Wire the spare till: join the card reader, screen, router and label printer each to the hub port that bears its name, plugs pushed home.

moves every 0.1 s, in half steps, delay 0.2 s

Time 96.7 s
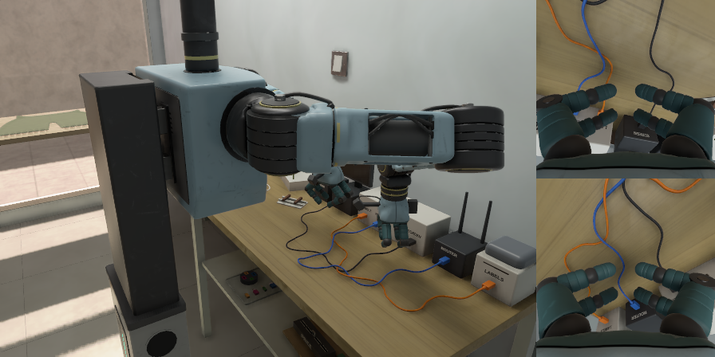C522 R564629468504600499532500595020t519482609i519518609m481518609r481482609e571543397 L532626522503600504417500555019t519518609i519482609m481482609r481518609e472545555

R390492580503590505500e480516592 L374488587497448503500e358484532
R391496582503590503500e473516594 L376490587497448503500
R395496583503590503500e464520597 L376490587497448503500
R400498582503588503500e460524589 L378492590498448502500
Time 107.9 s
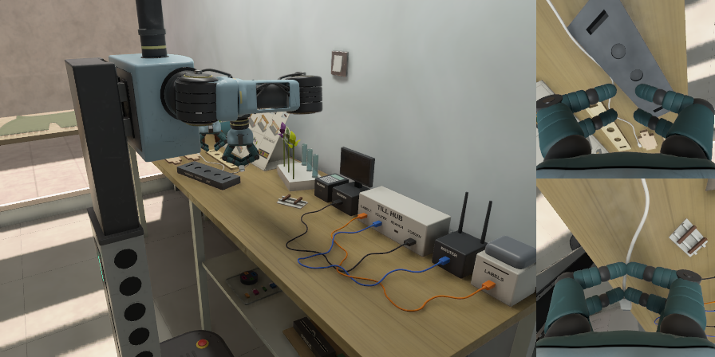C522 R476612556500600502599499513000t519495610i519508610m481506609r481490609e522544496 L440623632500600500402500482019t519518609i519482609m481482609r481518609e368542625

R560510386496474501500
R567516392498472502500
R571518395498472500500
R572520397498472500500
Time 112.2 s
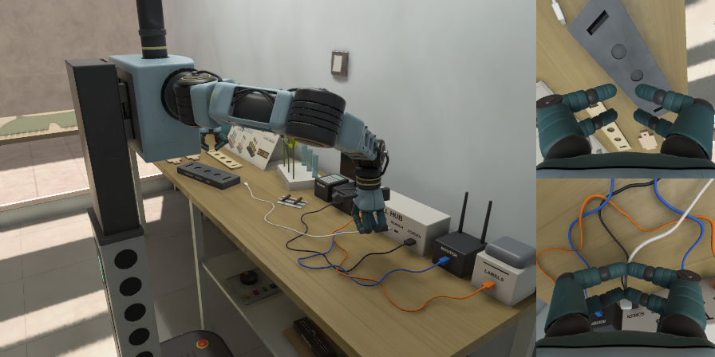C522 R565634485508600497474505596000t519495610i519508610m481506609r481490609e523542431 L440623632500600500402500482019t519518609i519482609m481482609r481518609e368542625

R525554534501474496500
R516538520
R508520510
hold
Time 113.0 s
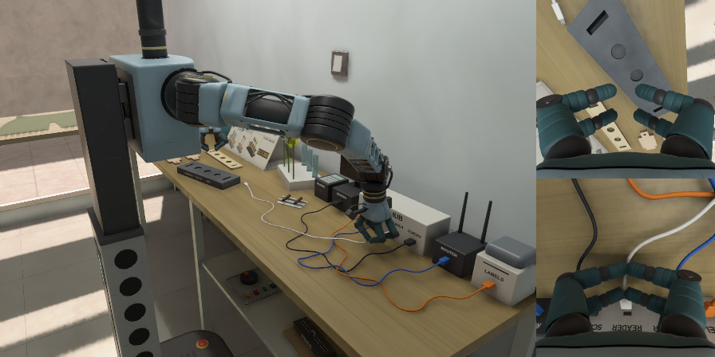C522 R571645493511599499456506589000t519495610i519508610m481506609r481490609e527548442 L440623632500600500402500482019t519518609i519482609m481482609r481518609e368542625

R507498504498500498500
R509498506
R507498506
R505500503
hold
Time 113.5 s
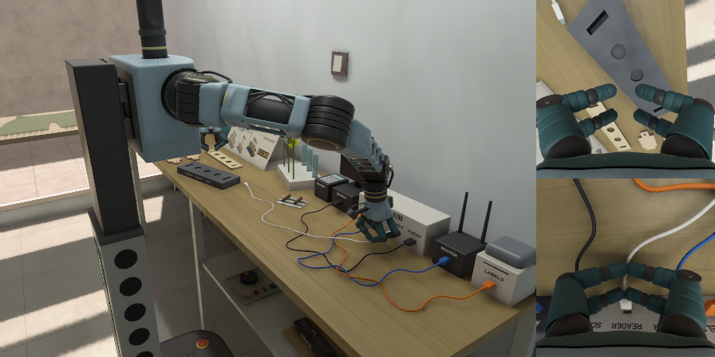C522 R573645494512599498456507589000t519495610i519508610m481506609r481490609e527548444 L440623632500600500402500482019t519518609i519482609m481482609r481518609e368542625

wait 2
R500498500
R502496500
R507496504
R511498507
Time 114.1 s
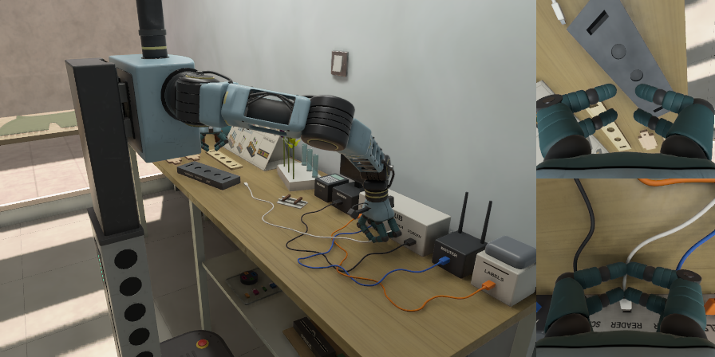C522 R573645494512599498456507589000t519495610i519508610m481506609r481490609e527548445 L440623632500600500402500482019t519518609i519482609m481482609r481518609e368542625

R513500507
R514500509e505500522
R514498509
R513498507
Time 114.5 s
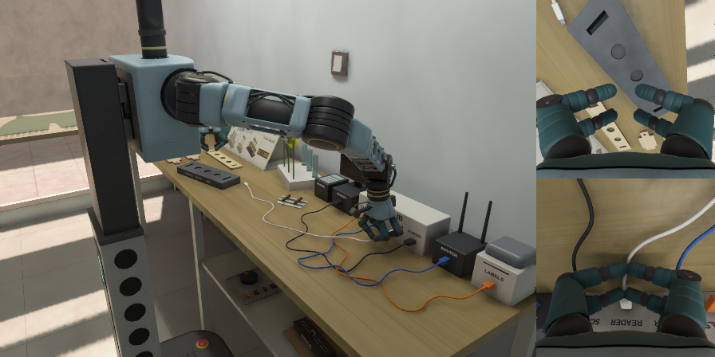C522 R575645495512599498456507589000t519495610i519508610m481505609r481490609e528549447 L440622632500600500402500483019t519518609i519482609m481482609r481518609e368542625

R509498504
hold
hold
hold
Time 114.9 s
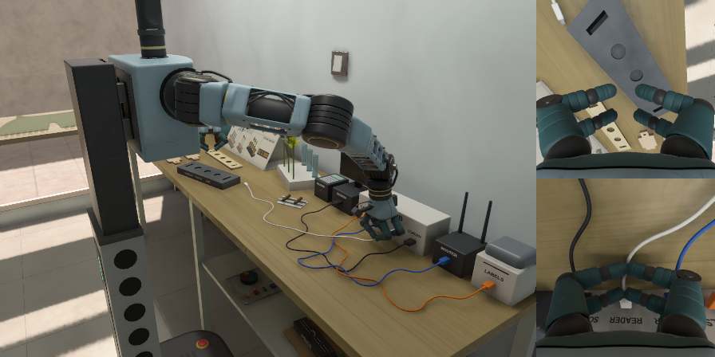C522 R576645496512599498456507589000t519495610i519508610m481505608r481490609e528549448 L440622632500600500402500483019t519518609i519482609m481482609r481518609e368542625

R502500500
R498500498m500496498
hold
hold
R500498500
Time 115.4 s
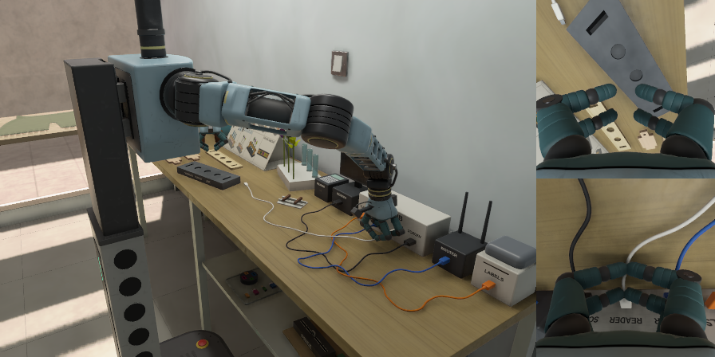C522 R576645496512599499456507589000t519495610i519508610m481505608r481490609e528549447 L440622632500600500402500482019t519518609i519482609m481482609r481518609e368542625

hold
hold
Rt500502498i500495497m500498498r500503498 L510504490500498500500
R498500498t500496499i500501498m500504499r500498499 L526508477500496500500
Rt500489499i500508499m500511500r500493500 L553518456500494500500
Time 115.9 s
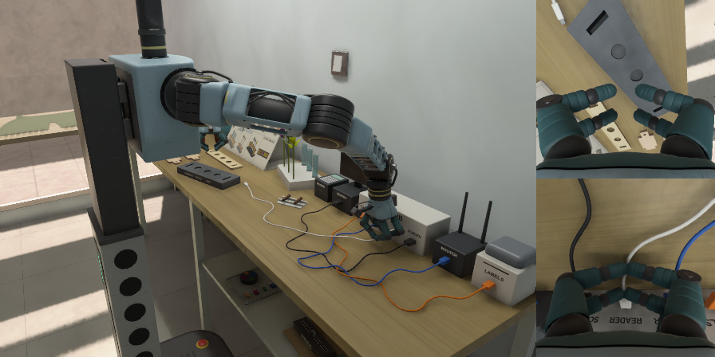C522 R576645496512599498456507589000t519495610i519508610m481505609r481490609e528548447 L440623632500600500402500482019t519518609i519482609m481482609r481518609e368542625

Rt500488499i500510499m500512500r500492500 L577526437500490500500
Ri500509500m500510501 L593536424500488500500
R498496498t500495500 L601540416500488498500
R495482497 L601546416500488498500e636520522
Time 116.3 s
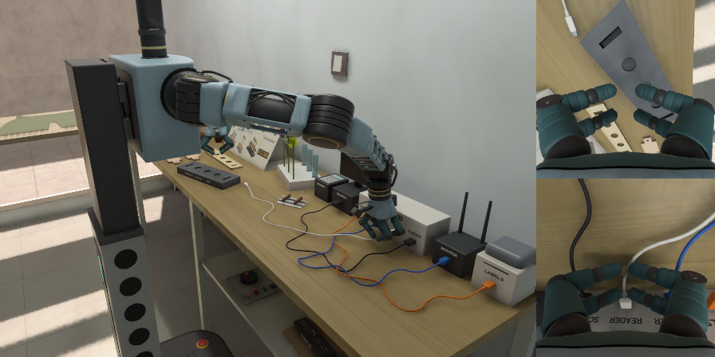C522 R576645496512599498456507589016t519484609i519516609m481516609r481483609e528548447 L452627623499600500403499477019t519518609i519482609m481482609r481518609e382543631

R489464493 L598552417498486498500e641524509
R477436483501498504500 L591562424498486498500
R461414471500496508500 L579568431498488498500
R441408452502494511500 L554564451500492498500
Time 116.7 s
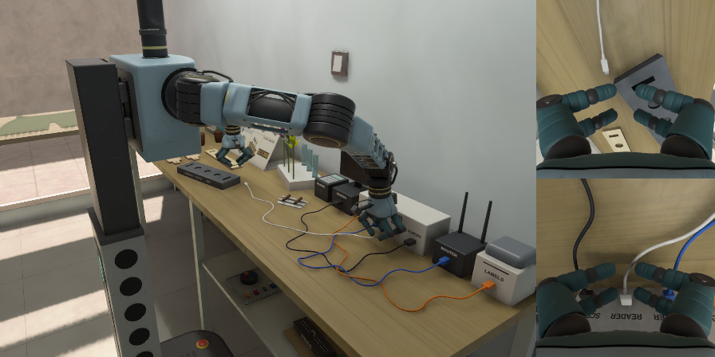C522 R575641495512599498456507589020t519482609i519518609m481518609r481482609e527545443 L468635610499600500405499470019t519518609i519482609m481482609r481518609e406547633

R424414438501492513500 L531550470500494498500
R414424428501492515500 L511530488
R415434430501494515500
R431450444499494512500
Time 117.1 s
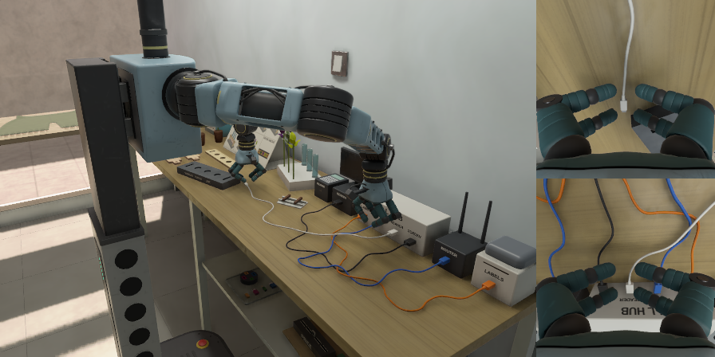C522 R563625485506600500451503587020t519482609i519518609m481518609r481482609e520540427 L477646602499600500406499465019t519518609i519482609m481482609r481518609e418553631

R449466460
R472482477499498506500
hold
hold
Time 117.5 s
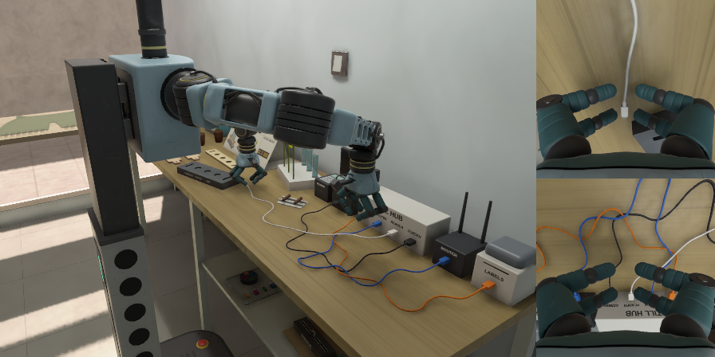C522 R553618478501600500449500586020t519482609i519518609m481518609r481482609e512540416 L477646602500600500406500465019t519518609i519482609m481482609r481518609e418553631

L498500500
hold
hold
hold
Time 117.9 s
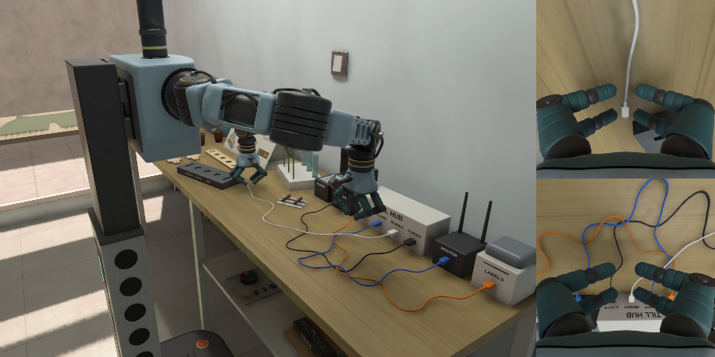C522 R553618477500600500449500586020t519482609i519518609m481518609r481482609e512540416 L477646602500600500406500465019t519518609i519482609m481482609r481518609e418553631

L498500502
hold
L495500503
hold
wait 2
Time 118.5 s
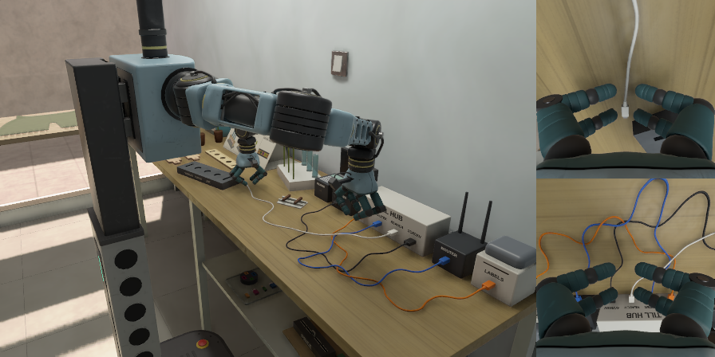C522 R553618477500600500449500586020t519482609i519518609m481518609r481482609e512540416 L477647602500600500406500465019t519518609i519482609m481482609r481518609e417553631

L500508498500504500500
L501516496500508500500
L501524496500508500500
L498526498500508500500
L498524498
